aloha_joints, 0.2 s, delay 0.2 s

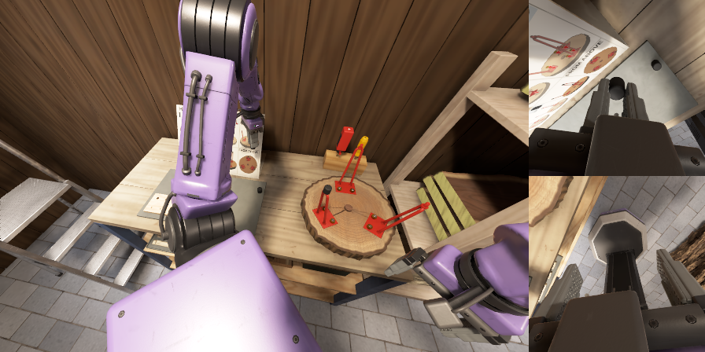R joints 139 27 66 119 104 87 -130, 357 -45 278, 0 0 -100, 0 -100 0, 94. L joints 156 17 -49 101 27 -60 -48, 357 582 210, 0 0 -100, -12 -99 0, 20. Torso joints 792. Base. Head 58 49. Camera 92 66 665, 35 56 -75, 85 -53 0
[2.716, 0.288, -0.853, 1.765, 0.463, -1.042, -0.832, 0.22, 2.432, 0.479, 1.143, 2.078, 1.818, 1.524, -2.261, 1.00, 0.792, 0.000, 0.000, 0.000, 1.013, 0.854]

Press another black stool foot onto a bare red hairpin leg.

[2.716, 0.293, -0.852, 1.761, 0.459, -1.043, -0.839, 0.00, 2.433, 0.477, 1.145, 2.078, 1.818, 1.524, -2.258, 1.00, 0.792, 0.000, 0.000, -0.187, 1.013, 0.854]
